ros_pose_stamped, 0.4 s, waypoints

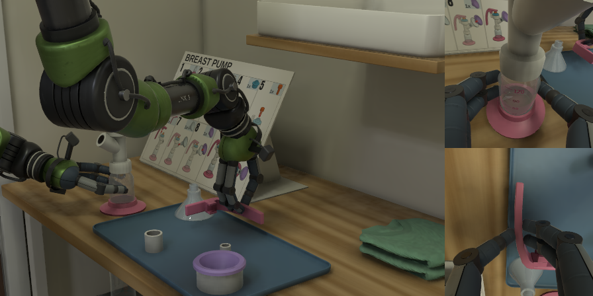R 588 -143 857, -1 1 -100, -99 13 1, 6, tips 0 -11 144, 12 11 146, -12 12 146. L 541 137 853, 76 -57 -31, -60 -80 -1, 44, tips 0 30 144, 12 -31 146, -12 -30 146. Base. Camera -460 -938 1334, 75 60 -27, 62 -79 -2
right_pose: {position: {x: 0.5882, y: -0.1425, z: 0.8570}, orientation: {x: -0.661, y: 0.750, z: 0.005, w: 0.001}}
right_gripper: {position: 0.0062}
right_thumb: {thumb_x: 0.0000, thumb_y: -0.0115, thumb_z: 0.1443}
right_index: {index_x: 0.0115, index_y: 0.0113, index_z: 0.1460}
right_middle: {middle_x: -0.0115, middle_y: 0.0124, middle_z: 0.1461}
left_pose: {position: {x: 0.5413, y: 0.1370, z: 0.8533}, orientation: {x: 0.767, y: -0.258, z: 0.558, w: 0.184}}
left_gripper: {position: 0.0436}
left_thumb: {thumb_x: 0.0000, thumb_y: 0.0303, thumb_z: 0.1444}
left_index: {index_x: 0.0115, index_y: -0.0306, index_z: 0.1460}
left_middle: {middle_x: -0.0115, middle_y: -0.0301, middle_z: 0.1462}
base: {forward: 0.0000, left: 0.0000, turn_left: 0.000}

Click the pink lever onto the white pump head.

right_pose: {position: {x: 0.5801, y: -0.1267, z: 0.8844}, orientation: {x: -0.485, y: 0.866, z: 0.113, w: 0.040}}
right_gripper: {position: 0.0000}
right_thumb: {thumb_x: 0.0000, thumb_y: 0.0019, thumb_z: 0.1381}
right_index: {index_x: 0.0115, index_y: 0.0012, index_z: 0.1421}
right_middle: {middle_x: -0.0115, middle_y: 0.0018, middle_z: 0.1416}
left_pose: {position: {x: 0.5407, y: 0.1372, z: 0.8496}, orientation: {x: 0.768, y: -0.257, z: 0.557, w: 0.182}}
left_gripper: {position: 0.0298}
left_thumb: {thumb_x: 0.0000, thumb_y: -0.0033, thumb_z: 0.1320}
left_index: {index_x: 0.0115, index_y: -0.0001, index_z: 0.1352}
left_middle: {middle_x: -0.0115, middle_y: 0.0013, middle_z: 0.1344}
base: {forward: -0.0001, left: 0.0004, turn_left: 0.000}
